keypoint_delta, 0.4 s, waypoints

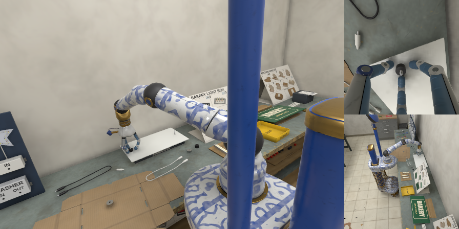R -289 539 921, 0 100 1, 34 -1 94, 38, tips 0 -28 146, 23 14 146, -23 13 146. Base. Camera 594, -4 36 93, 99 10 0

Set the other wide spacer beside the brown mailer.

R500500500504500511496500490t500507500i495497500m505497500 B500500500
